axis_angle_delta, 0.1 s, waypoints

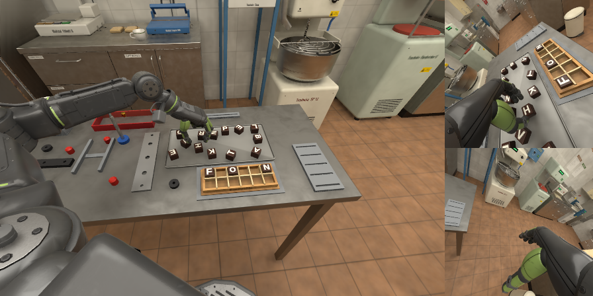R 391 -412 349, 0 0 -100, 100 0 0, 96, tips 15 -12 123, 21 106 124, 4 106 125, -13 107 122, -28 104 102. L 452 308 60, 0 0 -100, -67 74 0, 37, tips 15 -21 125, 24 -73 126, 7 -73 126, -10 -40 66, -21 -39 60. Base. Head 27 47. Camera 93 36 485, 61 31 -73, 45 -89 0

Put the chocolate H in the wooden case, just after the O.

right position: 0.0 0.0 0.0; rotation: -0.28 -0.95 0.13 0.1
left position: -0.1 0.0 -0.3; rotation: 0.26 -0.31 -0.91 0.5; gripper: 3.7; thumb: -0.1 0.1 0.0; index: 0.0 0.0 0.0; middle: 0.0 0.0 0.0; ring: 0.0 0.0 -0.1; little: 0.0 0.0 0.0
base: 0.0 0.0 0.0
head: -0.3 0.0
